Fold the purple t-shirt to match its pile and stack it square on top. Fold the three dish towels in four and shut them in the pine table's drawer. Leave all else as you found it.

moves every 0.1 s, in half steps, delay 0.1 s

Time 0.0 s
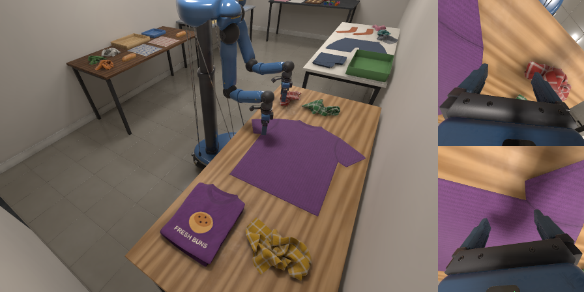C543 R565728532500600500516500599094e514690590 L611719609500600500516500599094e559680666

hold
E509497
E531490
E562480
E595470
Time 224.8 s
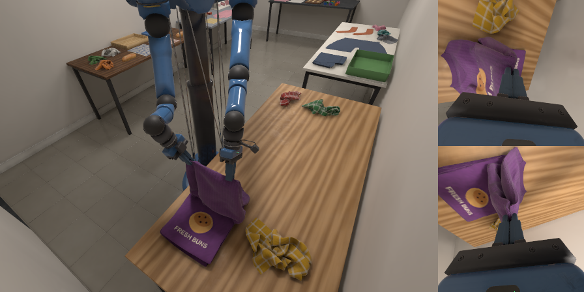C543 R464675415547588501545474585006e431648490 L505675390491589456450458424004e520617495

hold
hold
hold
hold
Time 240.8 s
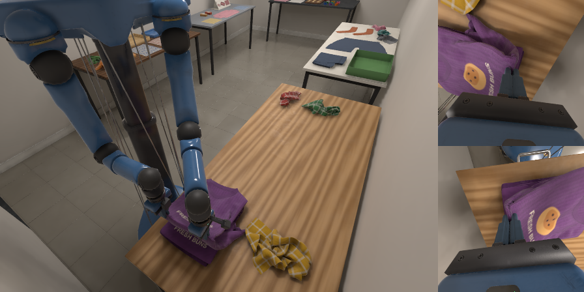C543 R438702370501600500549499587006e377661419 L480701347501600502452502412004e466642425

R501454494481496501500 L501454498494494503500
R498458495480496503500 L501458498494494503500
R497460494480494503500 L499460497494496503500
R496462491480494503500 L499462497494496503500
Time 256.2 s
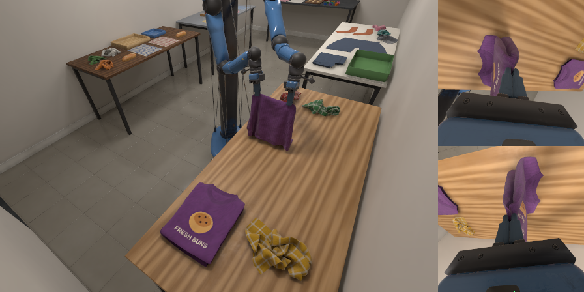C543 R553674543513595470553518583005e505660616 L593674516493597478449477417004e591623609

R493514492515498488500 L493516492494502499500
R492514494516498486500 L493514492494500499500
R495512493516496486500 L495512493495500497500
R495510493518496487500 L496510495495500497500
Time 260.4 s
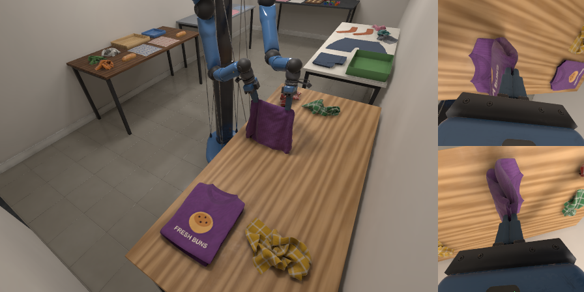C543 R551680539535594498549483585005e489662598 L591680514495595469448471420004e582645609

R513498527 L513498527 B509487501
R514500530 L515500528 B509487501
R516500531 L515500528 B509487501
R516498529 L516500531 B510486501
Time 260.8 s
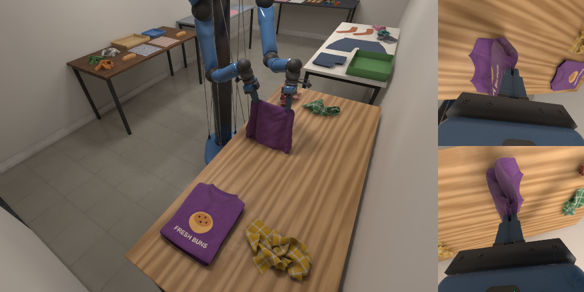C543 R551680539535593498550483585005e485662594 L591680514495595469448471420004e580648607

R514498530 L516498529 B510486501
R514500530 L515500528 B510486501
R515500528 L513500527500502500500 B509486501
R516498529 L514500530 B509486501
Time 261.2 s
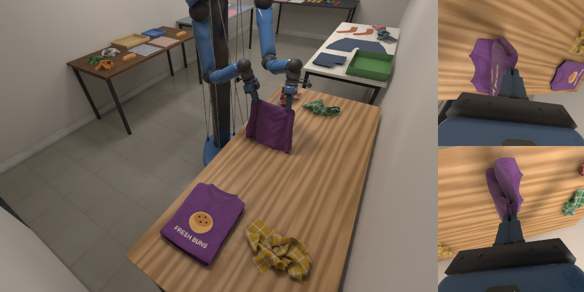C543 R551680539535594498550483585005e482663591 L592680514495595469449471419004e578651606

R515498531 L515498531 B509486501
R514498533 L515498531 B510486501
R515500531 L515500528 B510486501
R514500528 L514500528 B510486501
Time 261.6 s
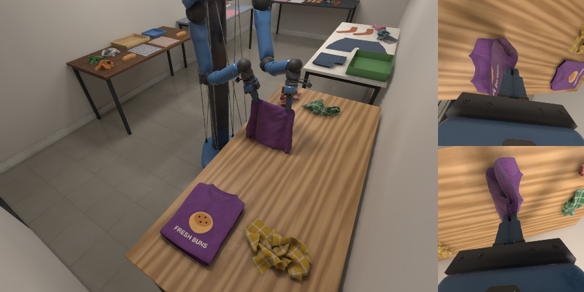C543 R551680539535593498549483585005e477663585 L592680514495595468448470420004e574654604

R514500528502502501500 L514500528 B509486501
R514500528 L514500528 B509486501
R513498530 L514500528501502498500 B509487501
R513498530 L514498528 B510487501
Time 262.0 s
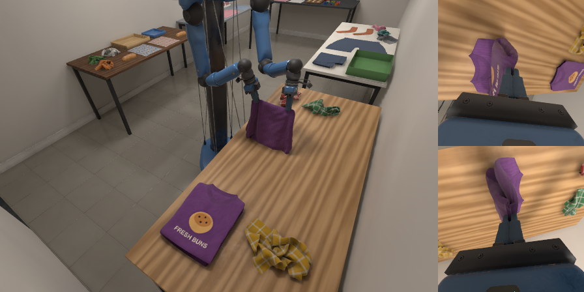C543 R552680539535594498550483585005e474663581 L592680514495595469449470419004e572655602

R516498529 L514498528 B509487501
R515500526 L514500525 B509487501
R514500525 L514500525 B509487500
R513498527 L513500527 B509488500
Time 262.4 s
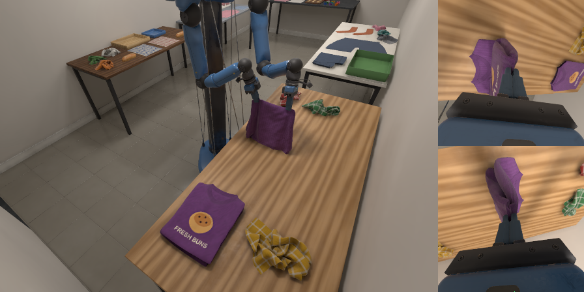C543 R552680539535594498550483585005e471663576 L592680514495595469448471420004e569657600

R511498526501500498500 L512498525 B508488501
R514498525 L512498525 B508488501
R513500526 L512500525 B507489501
R510500524 L512500525 B507489501
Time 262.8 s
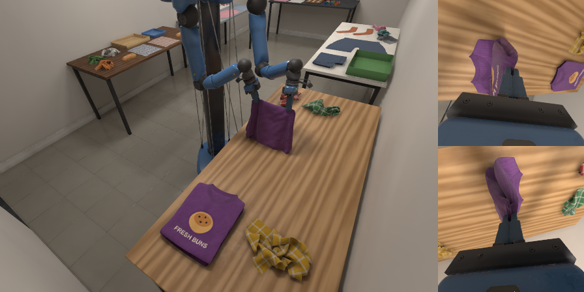C543 R552680539535594498550483585005e468663569 L592680514495595469448471420004e566658598

R510500524 L513498523 B507489501
R511498522 L511500522 B507490501
R510498519 L508500518 B507491500
R510500519 L510498519 B507491500
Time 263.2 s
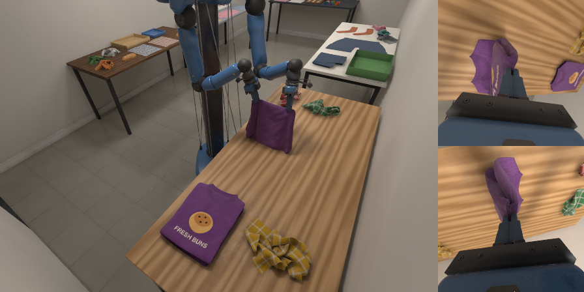C543 R552680539535594498549483585005e466663566 L592680514495595469448471419004e564659597

R510500519 L510500519 B506491501
R510498519 L508500518 B506491501
R508498518 L507498517500502500500 B505492500
R507498516 L507498516 B505493500
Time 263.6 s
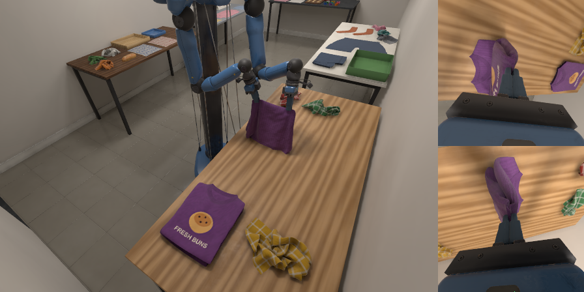C543 R552680539535594498549483585005e465663562 L593680514495595469448471419004e561660595

R506498515 L507500513 B504494501
R507500513 L507500513 B504494501
R507500513500502500500 L507498513 B504494500
R505498512 L505498512 B504495500
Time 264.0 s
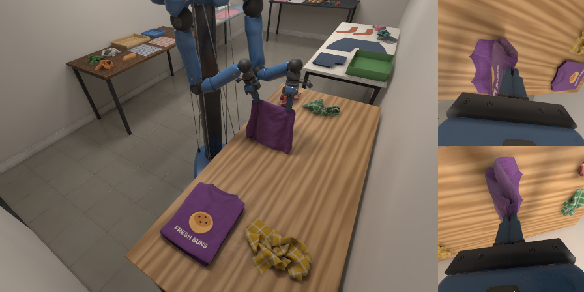C543 R552680539535594498549483585005e464663558 L593680514495595469448471420004e559660593

R504500509 L504500509 B503496500
R505500507 L503500506 B502496500
R504498509 L503500506 B502496501
L502498508 B502497501
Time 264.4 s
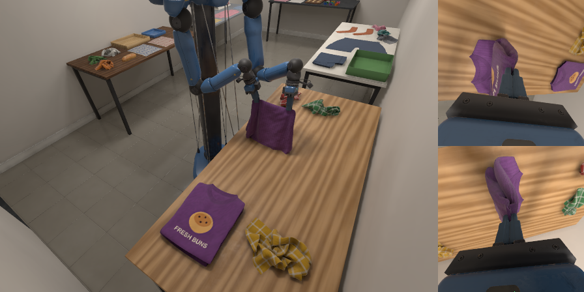C543 R552680538535594498550483585005e463663557 L593680513495595469448471420004e558661592

R500500504 L502498505
R501500503 B501499500
R503500504 L502500501
hold
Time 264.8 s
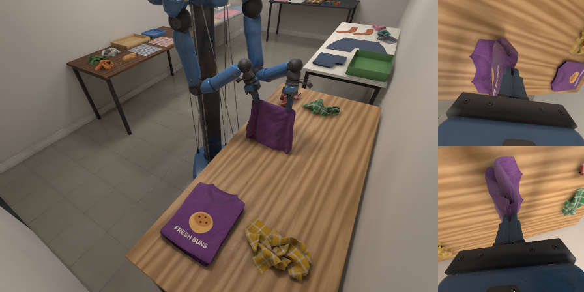C543 R552680539535594498550483585005e463663556 L593680514495595469448471420004e558661592

hold
L499498502
hold
hold
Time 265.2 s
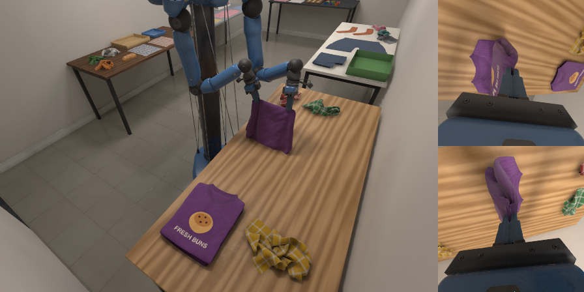C543 R552680539535594498550483585005e463663556 L593680514495595469448471420004e558661592

hold
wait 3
R491500491501500503500 L491500491503500499500
R483502481500500504500 L484502480505500498500
R475506470501500507500 L476506469510502499500
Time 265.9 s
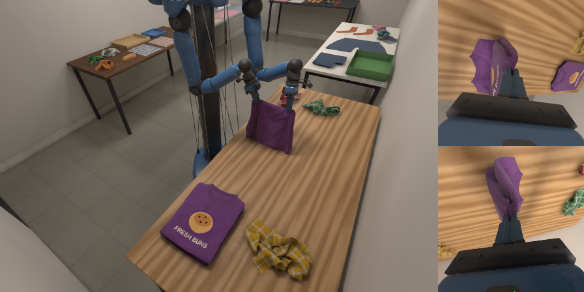C543 R552680538534594498550483585005e463663556 L592680513495595470448472419004e558661591

R470510463500500512500 L471510461513502498500
R469512460500502512500 L470512458513500498500
R471514461499502511500 L471514461512500500500
R472516464498500512500 L473516467512500500500
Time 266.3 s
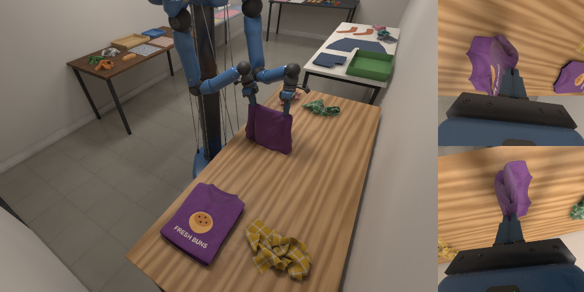C543 R546682530528596499551487585005e463663555 L586682505497598478447480417004e558658584

R474518468499500513500 L474518468513500498500
R476522469500500512500 L477520467511502497500
R476526469500500512500 L479524468508502498500
R479530468502500513500 L479530468507500499500
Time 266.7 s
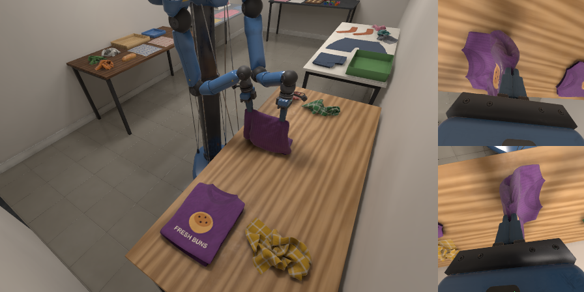C543 R539687522517598498552492585005e463663553 L580687496498599488447489416004e558655574

R481534469502500513500 L479534468508500498500
R482536470499500513500 L480538471508500498500
R482538470499500513500 L481538471507500499500
R481540471500500512500 L481540471507500499500
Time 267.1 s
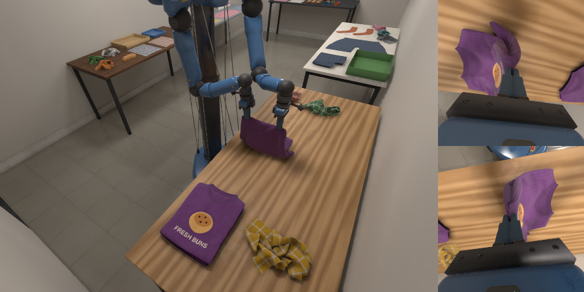C543 R535694516508600499553496585005e464662552 L576694490499600494447495415004e557653569

R481540473500500512500 L482540474508500498500
R482540474 L482538474505500498500
R484540475501500503500 L482538474
R481540476 L481540476
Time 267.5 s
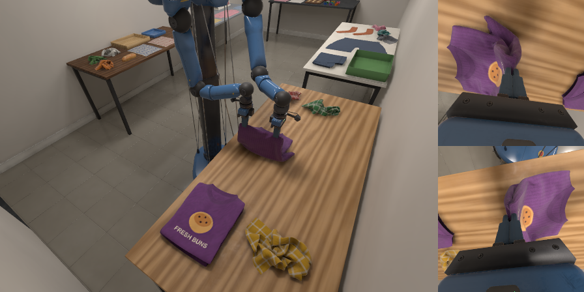C543 R532703509501600500553500585005e465662550 L572704484500600500447500415004e556649562

R483540477 L484540475
R483542477 L486540476
R485542478 L484542475
R485544478 L483544477
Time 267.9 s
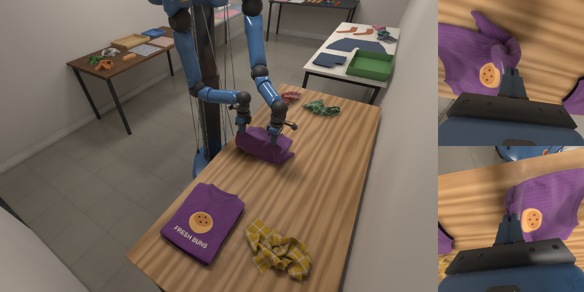C543 R527714503500600500553500585005e463662550 L568714478500600500447500415004e555643554

R485542478 L487542479
R489534483 L491534484
R492524489 L492522489
R496510495 L496510495
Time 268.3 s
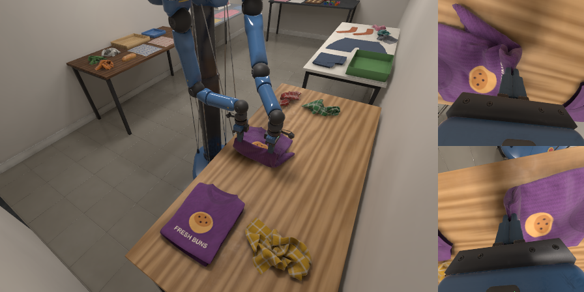C543 R524723499500600500553500585005e463662549 L565723473500600500447500415004e555637548

hold
hold
hold
hold
